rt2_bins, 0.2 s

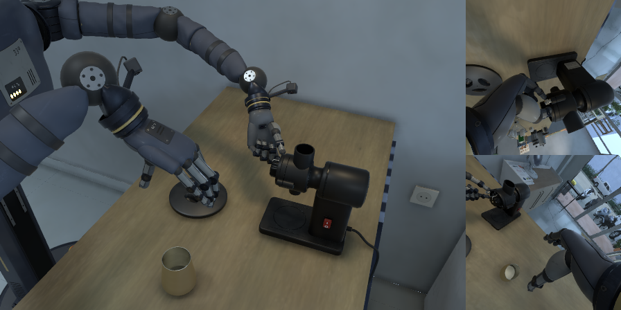R 568 -253 287, 0 0 -100, 100 0 0, 96, tips 15 -12 123, 21 106 124, 4 106 125, -13 107 122, -28 104 102. L 733 14 168, 41 -91 2, 1 2 100, 10, tips 15 -29 125, 15 -65 126, 6 -43 74, -10 -40 65, -21 -39 59. Base. Camera 730 -697 717, -12 78 -61, 99 17 1

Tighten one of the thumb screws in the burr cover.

0 128 128 128 128 128 128 0 128 128 128 128 128 128 128 128 128 128 128 128 128 128 128 128 128 128 113 131 128 229 128 128 128 128 128 128 128 128 128 128 128 128 128 128 128 128 128 128
